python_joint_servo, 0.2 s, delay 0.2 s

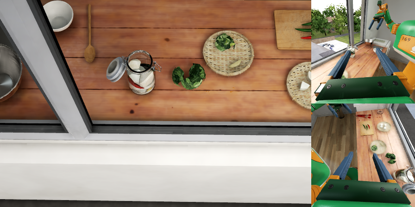R joints 86 116 -37 127 -39 80 -7, 260 -222 1285, 53 51 -68, 60 -79 -13, 62. L joints 75 36 -64 46 -24 97 -78, 408 70 1240, -23 -97 -7, -96 21 15, 80. Torso joints 930. Camera 1081 -1009 2533, -29 26 -92, 69 72 -2
right.servo_j([1.497, 2.030, -0.649, 2.221, -0.677, 1.402, -0.116])
right.gripper.move(0.062)
left.servo_j([1.314, 0.628, -1.109, 0.803, -0.426, 1.690, -1.353])
left.gripper.move(0.080)
torso.move(0.930)

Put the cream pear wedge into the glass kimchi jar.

right.servo_j([1.368, 1.813, -1.106, 2.002, -0.804, 1.057, -0.501])
right.gripper.move(0.047)
left.servo_j([1.312, 0.633, -1.107, 0.813, -0.424, 1.688, -1.352])
